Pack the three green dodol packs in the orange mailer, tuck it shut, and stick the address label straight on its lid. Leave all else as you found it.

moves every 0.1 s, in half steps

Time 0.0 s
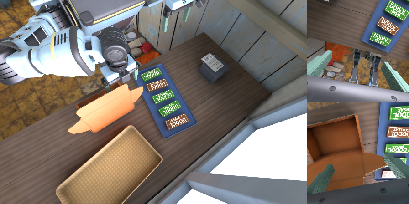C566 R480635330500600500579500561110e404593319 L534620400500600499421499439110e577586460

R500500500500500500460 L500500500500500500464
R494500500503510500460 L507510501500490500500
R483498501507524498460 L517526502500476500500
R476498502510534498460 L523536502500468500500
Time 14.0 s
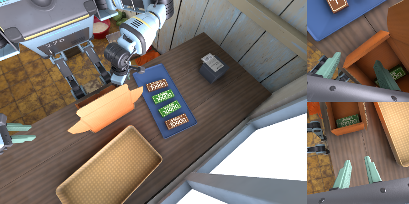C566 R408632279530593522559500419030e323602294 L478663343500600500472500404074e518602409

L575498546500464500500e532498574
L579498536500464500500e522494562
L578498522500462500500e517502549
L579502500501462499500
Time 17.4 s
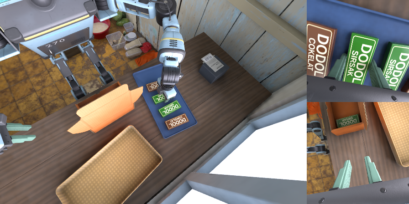C566 R408632279530593522559500419030e323602294 L529688343500600500544500410048e524616417

hold
hold
L500468500500504500500
L500434500500510500500
L499412501500520500500
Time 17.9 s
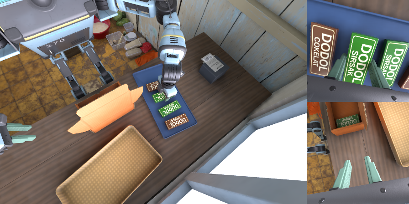C566 R408632279530593522559500419030e323602294 L530681343500600500541500409047e524614418

L493412504500530500500e499458507
L479424513500536500500
L461444524500536500500
L442468539501536501500
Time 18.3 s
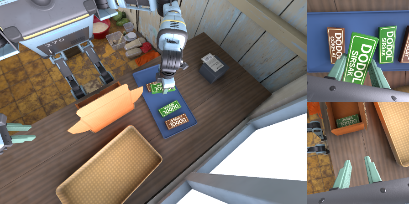C566 R408632279530593522559500419030e323602294 L525665345500600499517499401047e524606422

L426482546503536500500
L419490545500534500500e505488532
L416492536500534500500e502488521
L416496519501536501500e497490497
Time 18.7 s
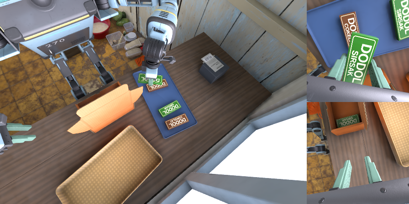C566 R408632279530593522559500419030e323603294 L508663354501600500490500400047e525604429

L415498500501536501500e492488476
L415500480500536500500
L415502464500536500500
L418504453501534501500
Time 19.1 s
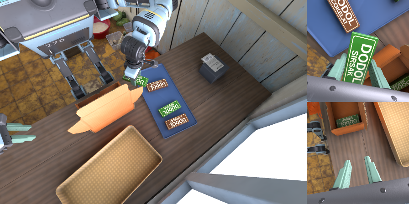C566 R408632279530593522559500419030e323602294 L490662351501600500463500407047e522602420

L419506446501534501500
L422508440500536500500e461500419
L426510439499536501500e457498423
L427510437499534501500
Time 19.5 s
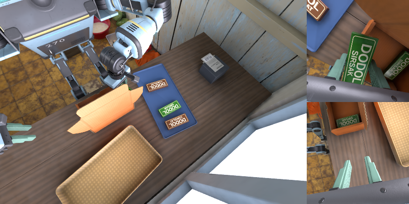C566 R408632279530593522559500419030e323602294 L473664338500600500440500420047e514602402

L427510434500534500500
L429510433500536500500
L435510438499534501500
L459506462499520501500e462506462
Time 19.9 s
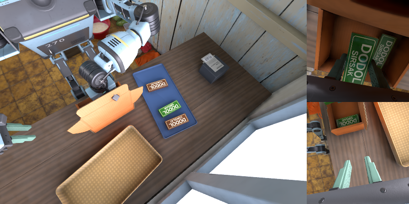C566 R408632279530593522559500419030e323602294 L457666324500600501421500438047e502606386

Le487494490
hold
hold
L500498500
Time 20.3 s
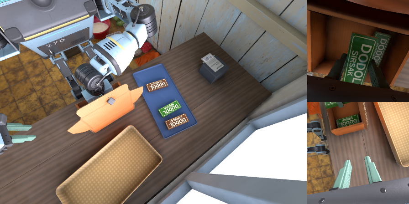C566 R408632279530593522559500419030e323602294 L456667323500600500420500441047e500605385

hold
L501520499
L505556494
L507580493
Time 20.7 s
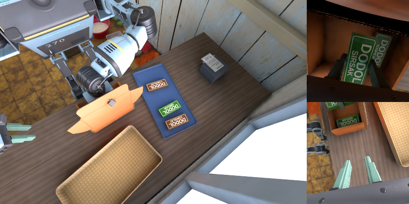C566 R408632279530593522559500419030e323602294 L456672322500600500420500440047e500608384

L503582494
L500568497
L500546500e497522494
L500526500499500499507e499506499
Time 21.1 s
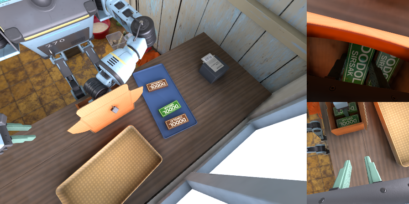C566 R408632279530593522559500419030e323602294 L456686321500600500420500440047e500616383

hold
hold
hold
hold
hold
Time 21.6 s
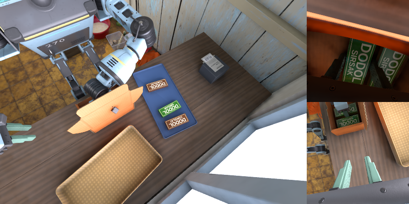C566 R408632279530593522559500419030e323602294 L456688321500600500420500441054e499616383

L500468503
L500432503
L496408504
L496404510501500501520e503444511
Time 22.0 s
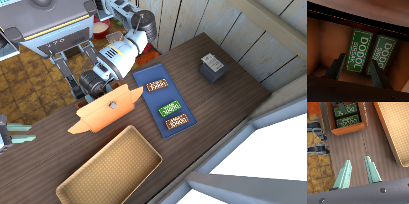C566 R408632279530593522559500419030e323602294 L456673322500600500420500440054e500611384

L513420524500490500500
L532446536500480500500
L549472547501470501500
L558488552500466500500
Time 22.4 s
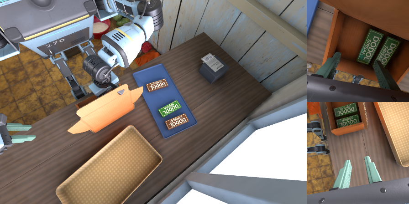C566 R408632279530593522559500419030e323602294 L464663330500600500431500428074e506603392

L560498556501464499500
L561500558501464499500e544492567
L564498555500464500500e540492568
L564496552500464500500e537498568
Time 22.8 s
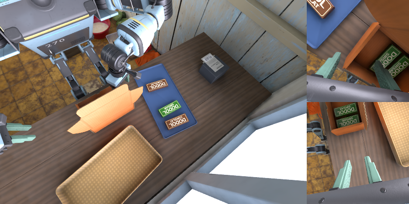C566 R408632279530593522559500419030e323602294 L476663341500600499450500413074e516601406

L566498546501464501500e532500566
L572496537501464501500
L573498522500464500500
L571500501501464499500
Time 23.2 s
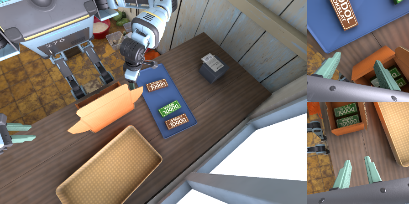C566 R408632279530593522559500419030e323603294 L493662349500600499479499402074e522602420

L569502477501464499500
L564504458500464500500
L561508447500464500500e489504468
L562508443500464500500e485500461
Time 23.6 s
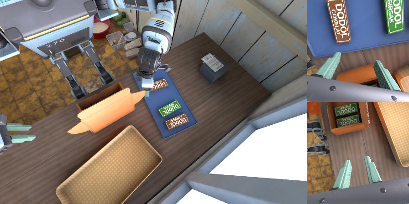C566 R408632279530593522559500419030e323602294 L507663340499600500506500400074e521604417

L562506443499464499500
L562508443500464497500
L561508444501464499500
L561506444500464500500
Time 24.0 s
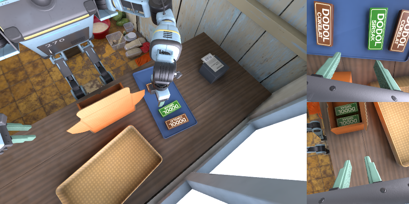C566 R408632279530593522559500419030e323602294 L520665328499600501533501406074e517606406

L559506443499464499500
L555506447499468499500
L536502465499480499500
L514502485499492499500
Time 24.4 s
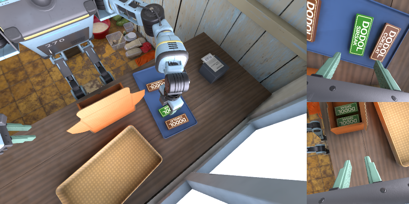C566 R408632278530593522559500419030e323602294 L530666319499600500551501414074e509610394

hold
hold
L516528512
L532556525e519518518
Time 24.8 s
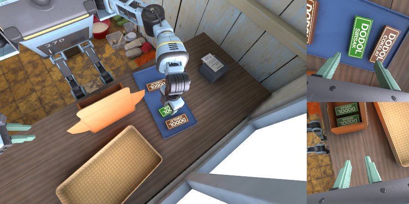C566 R408632279530593522559500419030e323602294 L532670321500600500551500414074e510611394

L538570527e519530521
L533566523e516534515
L519562515e509530508
L509552505
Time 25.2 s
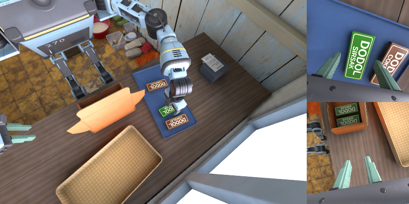C566 R408632279530593522559500419030e323602294 L538684325500600500551500414074e513617398

L501538501
L499526499
L499512499
hold
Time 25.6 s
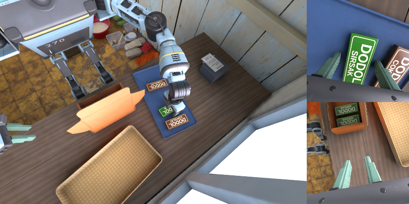C566 R408632279530593522559500419030e323602294 L538688325500600500551500414074e513621397

hold
L500500500500500500471
hold
hold
hold
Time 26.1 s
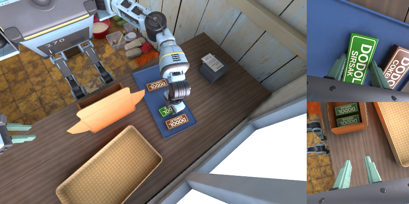C566 R408632279530593522559500419030e323602294 L538688325500600500551500414048e513621397

hold
hold
L500466500500504500500
L500432500500510500500
L499410501500522500500
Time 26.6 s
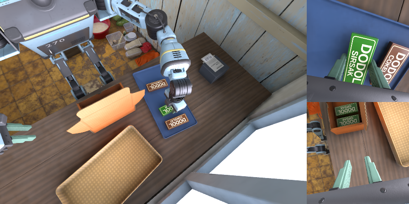C566 R408632279530593522559500419030e323602294 L538681325500600500548500412047e513617398

L493410507500534500500
L481424520500538500500e515452531
L466446534500538500500e524458547
L446470548501538501500e529472560
